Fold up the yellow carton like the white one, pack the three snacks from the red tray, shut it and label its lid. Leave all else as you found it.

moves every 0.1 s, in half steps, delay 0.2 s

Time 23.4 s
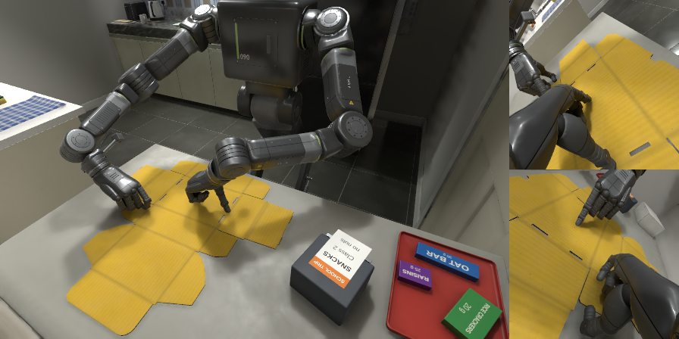C538 R413635381507600496590492457028t516516607i516576608m506544574r490540566l479539560e404573462 L465631381499600499588500453073t515513623i515395624m506456575r490460567l479461560e557587394

R508482498497500490500 Lt497483504i502502500
R508476496495500486500
R512470495493500486500 Li502501500
R520466493495500490500t500503498
R529462490e488490503 Li502501500
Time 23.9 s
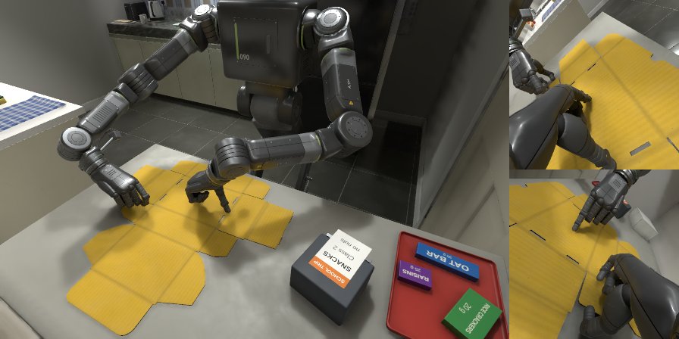C538 R413632381514599493589485457029t517516607i516576608m506544574r490540566l479539560e403574463 L465631381500600499588500453073t515513623i516394623m506456575r490460567l479461560e557587394

R539460482t500504498 Lt497483504
R549464479
R562474472 Li501500500
R568490470 Lt498483504
R568508470 Li502500500
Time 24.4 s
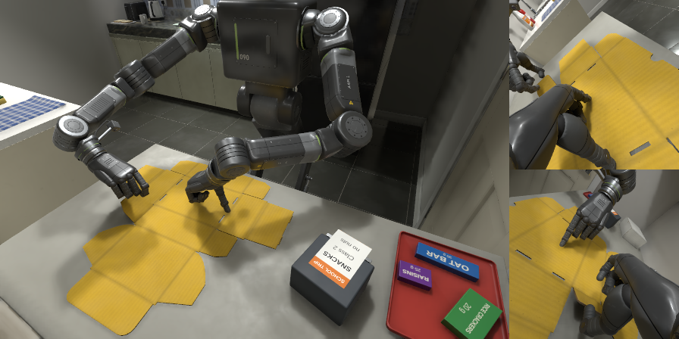C538 R419621378517598490588480457027t517518606i516576608m506544574r490540566l479539560e400571464 L465631381500600499588500453073t515513623i515394623m506456575r490460567l479461560e557587394

R558524474t500498501 Li502500500
R548538477t500496502
R535544482t500495502
R529538486t500497501
R523538489t500497500 Lt498484503
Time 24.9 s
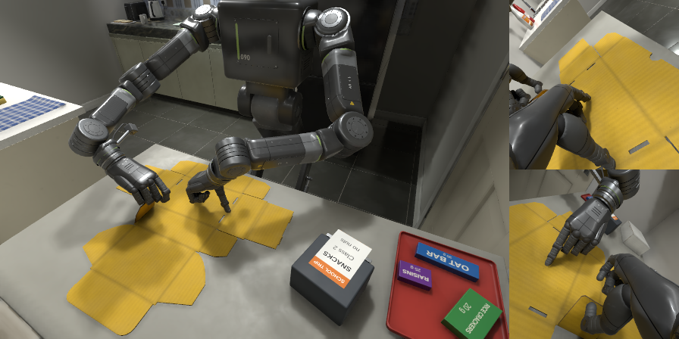C538 R434622371518598491588480458025t516520606i516576608m506544574r490540566l479539560e407572458 L465632381500600499588499453072t515511623i515392623m506456575r490460567l479461560e557587393

R517536491
R508534495 Lt498485503
R502522498
R500506500
R498478502t500499500e484488505
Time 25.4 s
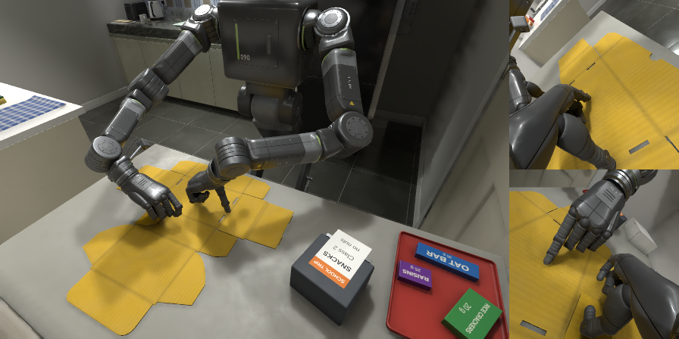C538 R440632369518598491588480458028t516516607i516576608m506544574r490540566l479539560e414576455 L465632381500600499588499453073t515512623i515392623m506456575r490460567l479461560e557587393

R492444504e467476512 Lt499485503
R478424507
R469428518t500501500
R465434540 Li501501500
R468442564502500500500 Lt498486503
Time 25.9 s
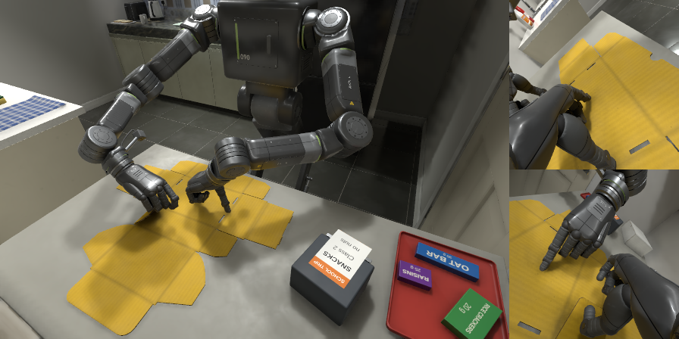C538 R438623369518598491588480458029t516516607i516576608m506544574r490540566l479539560e408572457 L465632381500600499588499453073t515512623i516392623m506456575r490460567l479461560e557587393

R479464587502500502500
R490486600504500504500e436500592
R498498604504498504500e444498593 Li501501500
R501500606504498504500e454496593 Li501501500
R501500606e460494596
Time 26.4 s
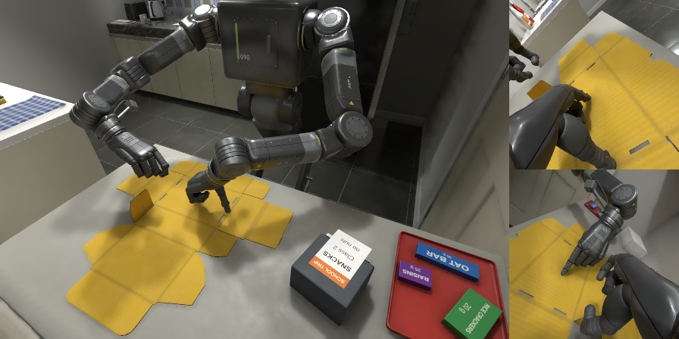C538 R431611388515598492589482457028t516517607i516576608m506544574r490540566l479539560e392570475 L465632381500600499588499453073t515512623i515392623m506456575r490460567l479461560e557587393

R500502604504500502500
R498522596504500504500
R497542582
R495570554
R494588526502498500500 Lt498486503
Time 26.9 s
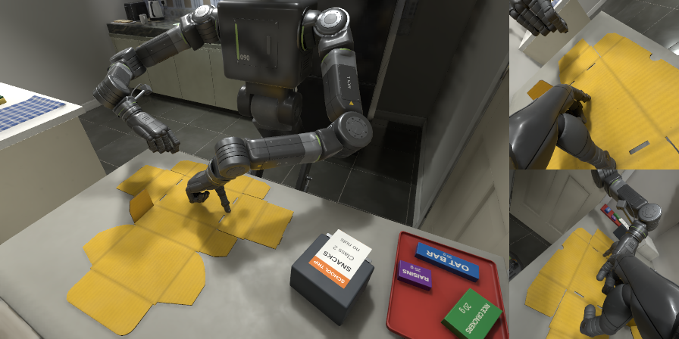C538 R431612416511599494589487457028t516517607i516576608m506544574r490540566l479539560e382568500 L465632381500600499588499453073t515512623i515392623m506456575r490460567l479461560e557587393

R496584506 Lt499487503
R498568498502500502500 Lt498488503
R502548494502500504500 Lt498489503
R506532494504500506500
R512516493 Li502500500
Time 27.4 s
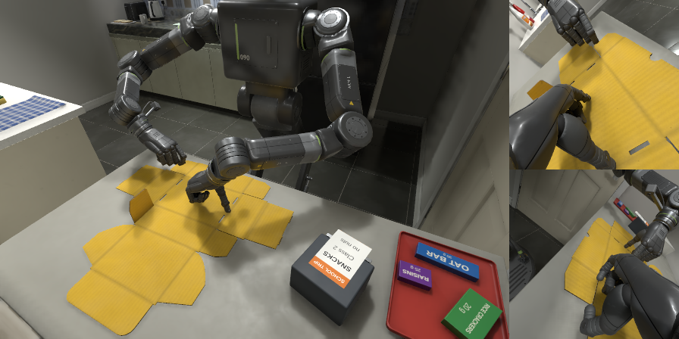C538 R430632424511599495590488457028t516517607i516576608m506544574r490540566l479539560e384575507 L465632381500600499588499453073t515513623i515392623m506456575r490460567l479461560e557587393

R515510491e503500488
R517510491 Lt499489503
R517510491
hold
R508510496
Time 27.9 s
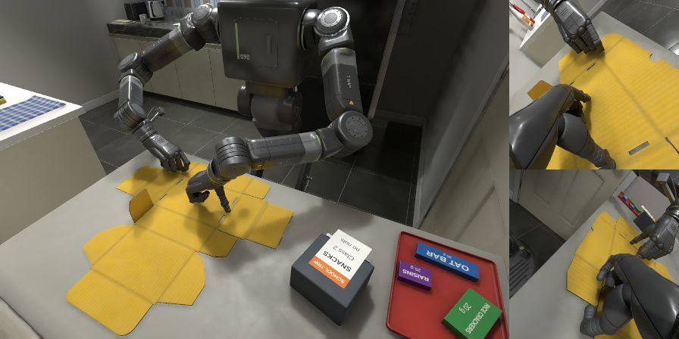C538 R432635423507600496590492457028t516517607i516576608m506544574r490540566l479539560e385575504 L465632381500600499588500453073t514513623i515393623m506456575r490460567l479461560e557587394

Lt499488503i503499500
hold
hold
hold
R506510498t500501499 Lt500488503
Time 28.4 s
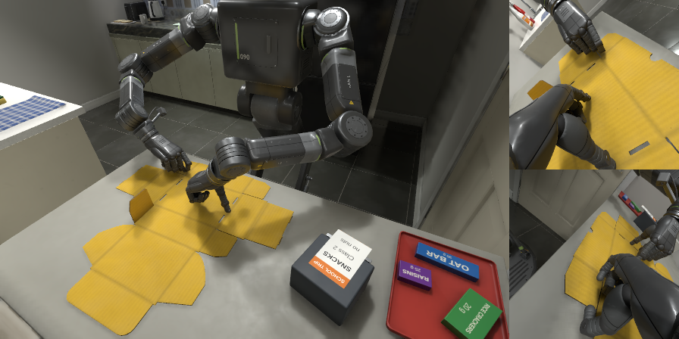C538 R433635422506600496590492457028t516517607i516576608m506544574r490540566l479539560e385576504 L465632381500600499588499453074t515513623i515392623m506456575r490460567l479461560e557587394

R506506498 Li503501500
R508502498
R508498498500500496500 Li502501500
R506494498498500494500 Li502501500
R506486496496500492500
R506480496495500490500
R508476496495500488500 Lt499488503
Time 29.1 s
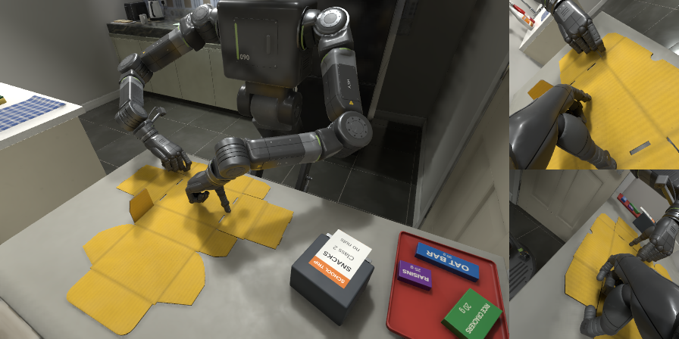C538 R433635422509600495590490457028t516517607i516576608m506544574r490540566l479539560e385576504 L465632381500600499588500453073t515513623i516393623m506456575r490460567l479461560e557587394

R510470495495500486500t500502499 Li501500500
R517464491495500490500
R525462487
R535460482
R546462477t500503499 Lt499488503i501499499
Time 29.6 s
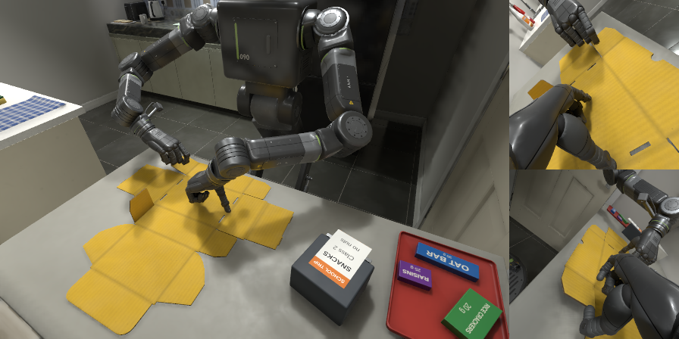C538 R435628422517598491588480457029t517516607i516576608m506544574r490540566l479539560e384575507 L465632381500600499588500453074t515513623i516393623m506456575r490460567l479461560e557587394

R556470471
R564484470t499502499e509504454 Lt499488503
R566504470 Li501499499
R556510469500500498500 Li501499499
R544522475 Li501499499
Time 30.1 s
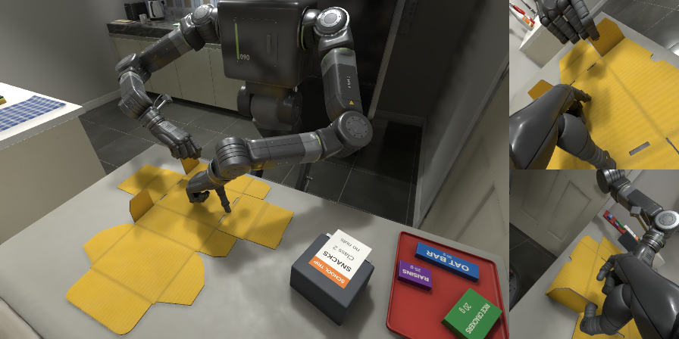C538 R447620416518598491588480458026t516519606i516576608m506544574r490540566l479539560e385575499 L465632381500600499588500453074t515513623i515393623m506456575r490460567l479461560e557587394

R535534480t499499500
R527538486
R521538489t500498501
R515538491 Lt499489503
R510536493
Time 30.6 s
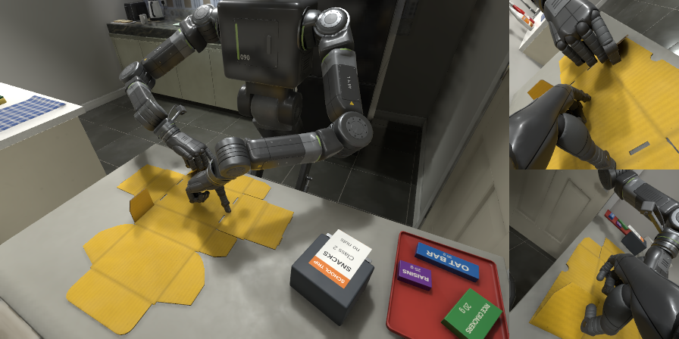C538 R458627411518598491588480458026t515519606i516576608m506544574r490540566l479539560e390580491 L465632381500600499588500453073t515513623i515392623m506456575r490460567l479461560e557587393

R504524496
R500504498t500499500
R496476500 Li501499499
R492444502 Li501499499
R484434505e478466507 Lt500488503i501499499
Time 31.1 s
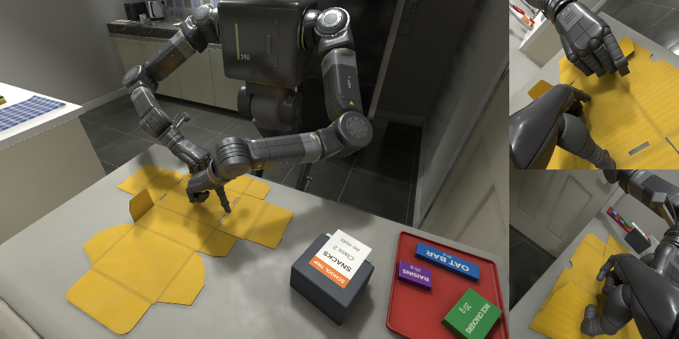C538 R459632410518598491588480458027t516517606i516576608m506544574r490540566l479539560e392583489 L465632381500600499588500453074t514513623i515392623m506456575r490460567l479461560e557587394

R477444509
R473448512 Li501499499
R471450512 Li501499499
R475456509t500501500 Lt500488503
R482468505
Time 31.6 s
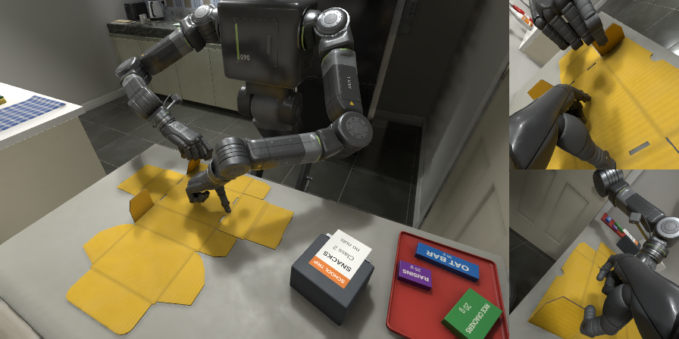C538 R454616413518598491588480458028t516517607i516576608m506544574r490540566l479539560e387576492 L465632381500600499588500453074t515513623i515392623m506456575r490460567l479461560e557587393

R490484501
Lt500489503
hold
hold
R496498496502500502500 L506522500t500490503
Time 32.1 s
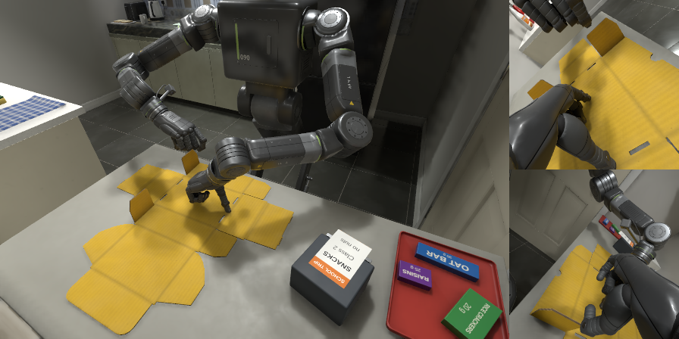C538 R451611414518598491588480458027t516518607i516576608m506544574r490540566l479539560e385573494 L465632381500600499588499453074t515513623i515392623m506456575r490460567l479461560e557587393

R479492487505500510500t499494505i499506505 L512502501502498500500t500491502i500507502
R458486473509500519500t499490512i499511514 L520476501502496500500t500488502i500513503
R439488456513502523500t499487515i499515516 L540448504504496502500t501489501i500512502
R429498446513502525500t499483512i500516511 L560430510504496504500t501491499i500509500
R439528444507500516500t500482506i500515503e515488451 L581446521504496508500t500491494e592480504
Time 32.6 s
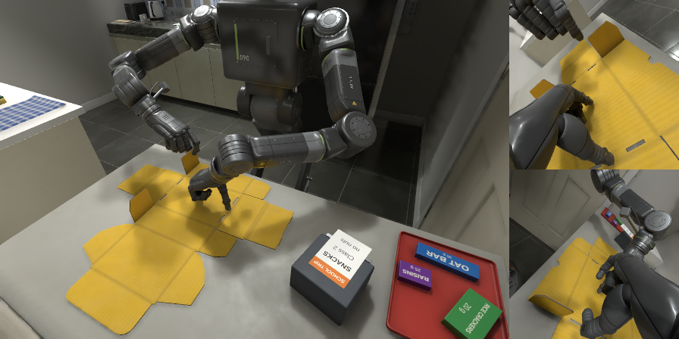C538 R444609410509599495590490457039t515510615i515586618m506544574r490540566l479539560e385570491 L468628381500600500589500454057t515503625i515405627m506456575r490460567l479461560e559587393

R455560449t502485501i501512499 L598470530505498510500t500489487i500507491
R478582469500500502500t501492499 L606486533505500510500t501489484i500509486
R493588490 L602496530505500508500t500495490i500510483
R500574502 L583526523506500506500t501495493i500503492
R500554504 L559556516504500504500t500497497i501503495
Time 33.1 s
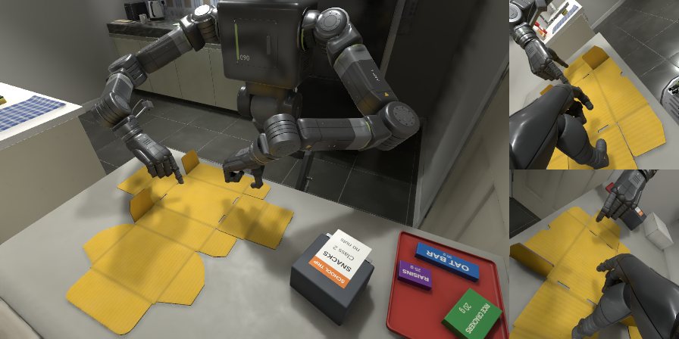C538 R432623398500600501590500456071t516489623i515606624m506544574r490540566l479539560e389570480 L491618387492600503589508456034t516486611i515418615m506456575r490460567l479461560e584583396

R498538502 L532568508t500496499i501504500m500500499r500500499l500500499
R500528500 L510562501t500487497i502514494m500500497r500500497l500500497
R498528502t499501500 L498550502498500496500t500498499i500500499m500500499r500500499l500501500
R498526504i499500500 L490534501496500494500t500503500i499497500m500500501r500500501l500500501
Rt498502501 L484518503t500507501i499493502
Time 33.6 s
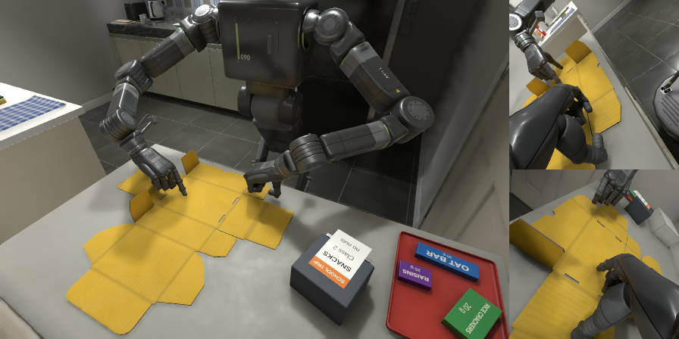C538 R432632398500600499590500456074t516486622i516606624m506544574r490540566l479539560e392575480 L502632390490599505589512457019t516477606i517430606m506456573r490460565l479461558e598583405

Rt498503501 L482506503
L484508505t499502500
Rt498504501 L484508507
L488508505
Lt499500500
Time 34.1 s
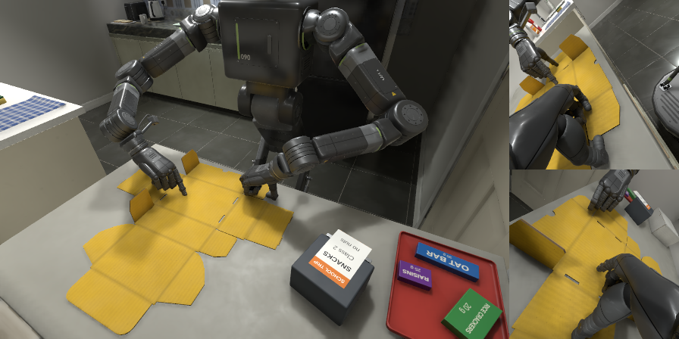C538 R432632398500600499590500456073t515486622i515605624m506544574r490540566l479539560e392576480 L499635391492600503590508457028t516483607i516423608m506456574r490460566l478461560e595586404

Rt498504502
Rt498505502 Lt499499500
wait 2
Rt498506502 Lt499498499
L492506504
L492502504t499497499
L492496504504500502500
Rt498507502 L492492502504500504500
L492486502504502506500
L492480502505502510500t500496498
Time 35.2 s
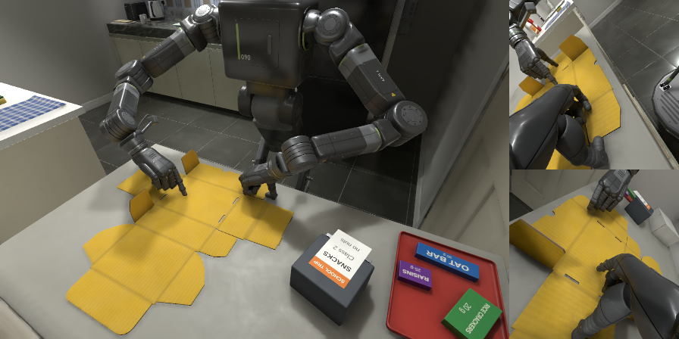C538 R432632398500600499590500456073t516486623i516606624m506544574r490540566l479539560e392576480 L499635392492600503590508457029t516484607i516423608m506456574r490460566l478461560e594586404

Ri499500500 L490474503507500514500
Rt498508502 L486470505509500515500
L479466509505500510500t499496498
L471464510
L461462516t499496498
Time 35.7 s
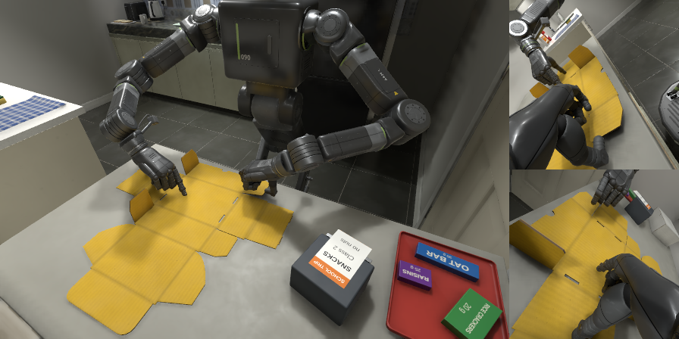C538 R432632398500600499590500456073t515486623i515606624m506544574r490540566l479539560e392576480 L499630392483598508588519457029t517484607i516423608m506456574r490460566l478461560e596585405

Rt499509503 L455464519t499497498
L442472525
L436486528
Rt499509503 L436500528t499501500
Rt500509503 L442508525
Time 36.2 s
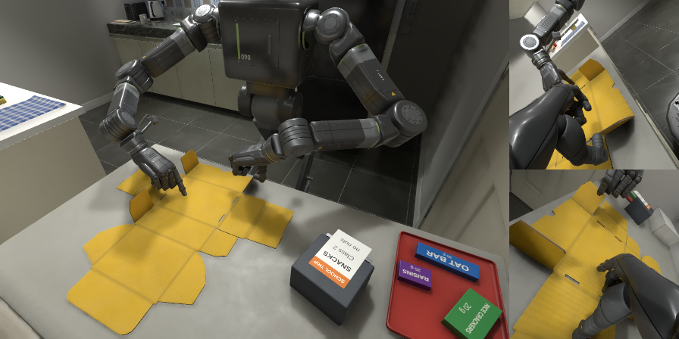C538 R432632398500600499590500456073t514487623i515606624m506544574r490540566l479539560e392576480 L490620396481598508588520457025t516480605i516423608m506456574r490460566l478461560e591586402

L453522519t500502501
L463534516t500502501
L471540510t500502501
L477538509t500502500
Rt500509502 L484538505
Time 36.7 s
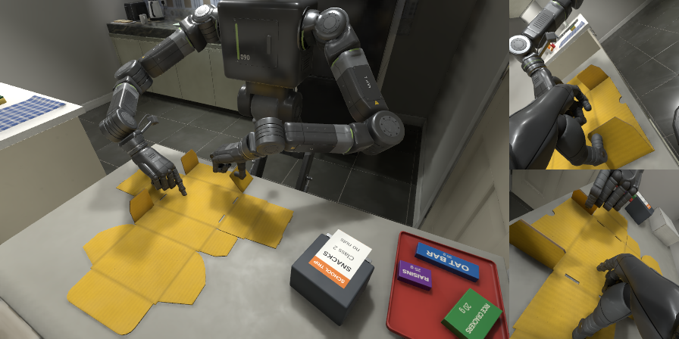C538 R432632398499600499590500456072t515488623i515606623m506544574r490540566l479539560e392575480 L476624403481598509588520457026t515481606i516423608m506456574r490460566l478461560e580592401

Ri499499500 L490536503t501502500
L494524500
Ri499498500 L498502498
Ri499497501 L502474496
Rt500510503 L506442492502500500500
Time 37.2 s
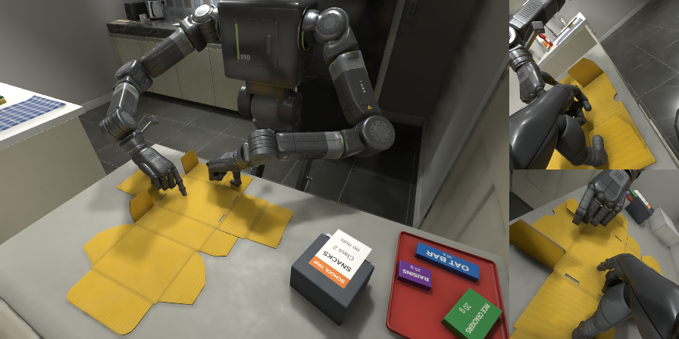C538 R432632398499600499590500456073t515487623i515607623m506544574r490540566l479539560e392575480 L473632405481598508588521457028t516482606i516423608m506456574r490460566l478461560e577595403

L519426485
Ri499497501 L529430480
Rt500510503 L533434456t500499500
Ri499496501 L530442434500500498500
L517464411498500496500
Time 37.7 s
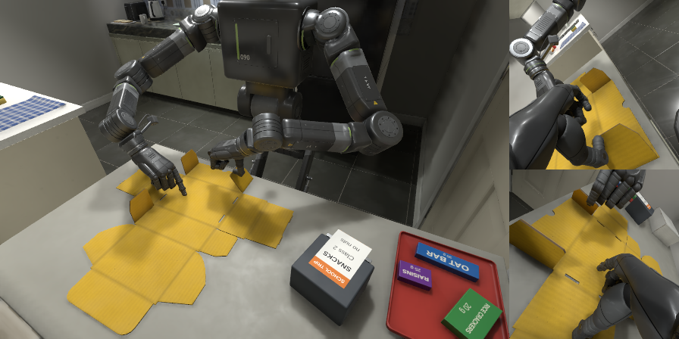C538 R432632398500600499590500456073t515487623i515607623m506544574r490540566l479539560e392575480 L477618403481598509588521457028t516483607i516423608m506456574r490460566l478461560e580590400

L504486398498500494500
L499498390498500494500e464474472
L499500390498500494500
Rt500511503i499495501 L499500392
Rt500511503i499494501 L498504394498500496500
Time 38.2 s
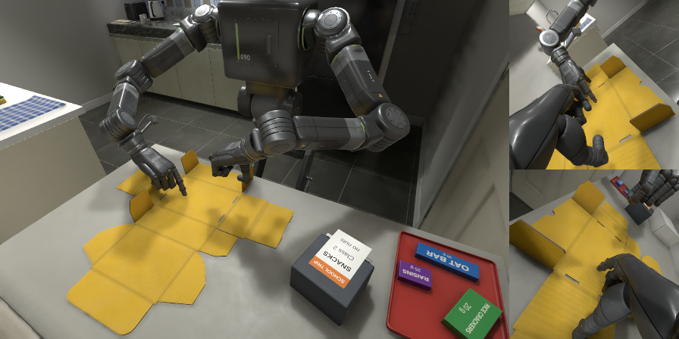C538 R432632398500600499590500456073t515487623i515606623m506544574r490540566l479539560e392575480 L481610380484598507589517457028t516482607i516423608m506456574r490460566l478461560e577582393

Ri499493502 L500520400496500494500
Ri499491503 L501542412
Ri499489503 L504572440
Ri499488503 L506590470498500498500
Rt500512503i499487503 L505586488
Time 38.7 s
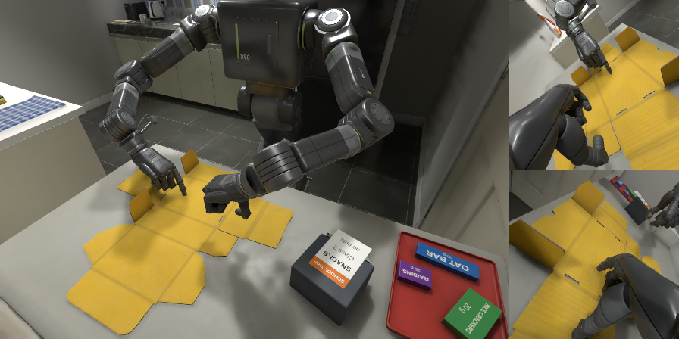C538 R432632398500600499590500456073t515487623i515606623m506544574r490540566l479539560e392575480 L482614353488599506589513457028t516482607i516423608m506456574r490460566l478461560e563577388

Ri499486503 L500570496498500498500
L496550502496500496500
Rt500514503 L492534504496500494500
Rt500514504 L488518505
Rt500515504i499486503 L486508505
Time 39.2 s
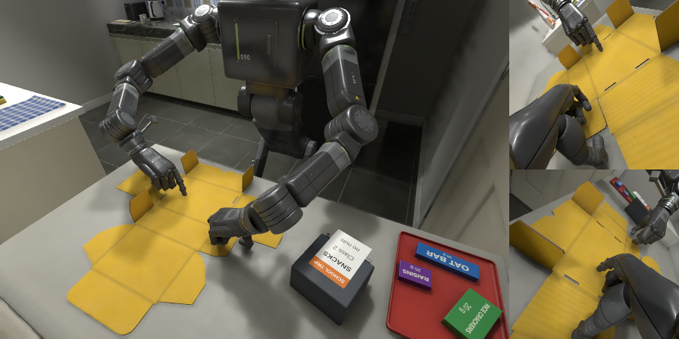C538 R432632398501600499590499456073t515486622i515605624m506544574r490540566l479539560e392576480 L482634349490599505589511456028t516482607i516423608m506456574r490460566l478461560e557582390

L484508507t500501500
Rt501515504 L484508507
Rt501516504 L488508505
hold
Ri500487503
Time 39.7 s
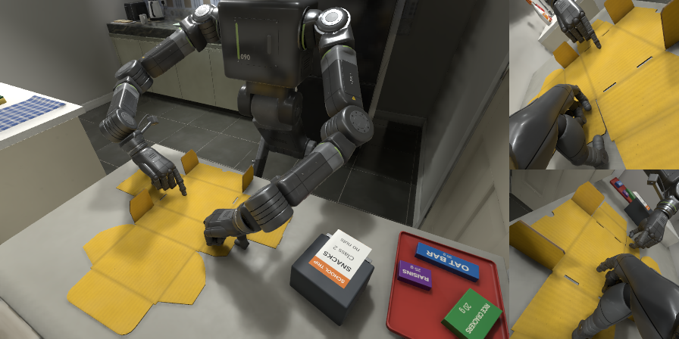C538 R432632398501600499590499456073t515486622i515604624m506544574r490540566l479539560e392576480 L479635351492600503589509456028t516483607i516423608m506456574r490460566l478461560e555582390

Rt501516504 L494508504502500500500
Lt500499500
Rt501517504
hold
Lt499498499
hold
Rt501517504 Lt499497499
Rt501518504
L492506505502498500500
L492504505
L492500505
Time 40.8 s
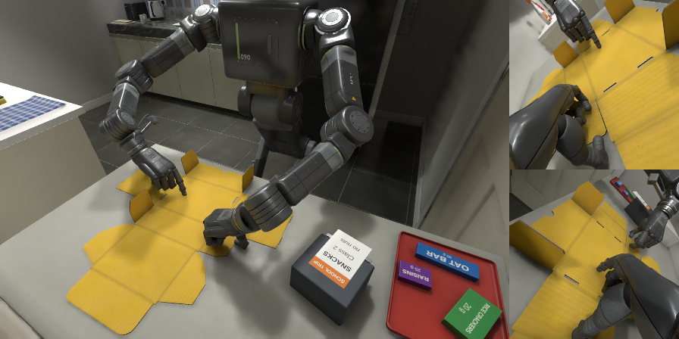C538 R432632398500600499590499456072t515487623i515605624m506544574r490540566l479539560e392576480 L479635351493600503590508457028t516483607i516423608m506456574r490460566l478461560e555582390

R498528504 L492496505502500502500
Rt501519504 L492492505502500504500
L492486505504500508500e508496496
L490482503505500508500t501497498
L490476505505502512500
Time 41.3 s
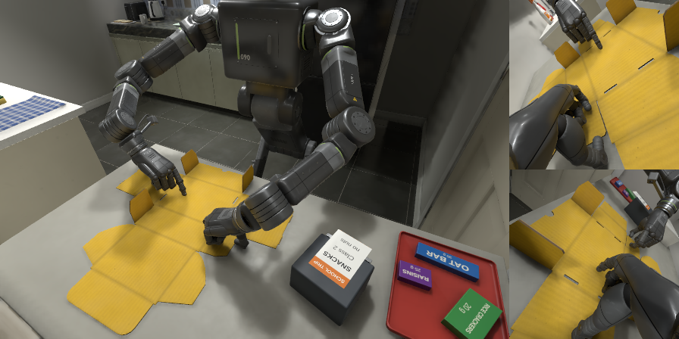C538 R432632398500600499590499456072t516487623i516605624m506544574r490540566l479539560e392576480 L479634351491600504590510457029t515484607i516423608m506456574r490460566l478461560e556582390

L488470507507502514500
Rt500518504 L481466511507500512500
L473464512t502496498
Rt499517504 L465464518
Rt499516504 L457462521t501497498
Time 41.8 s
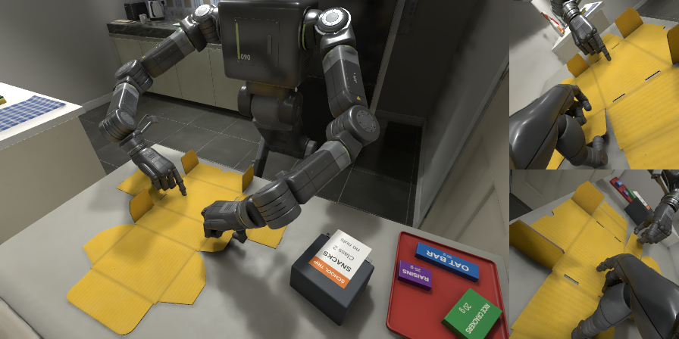C538 R432632398500600499590499456072t516487623i516605624m506544574r490540566l479539560e392575480 L478627352482598508589520458028t516483607i516423608m506456574r490460566l478461560e558582390

L446470527
Rt499515504 L438482530t501500499
L436494528
L440504526t500502501
Rt500515504 L451520521t499503501
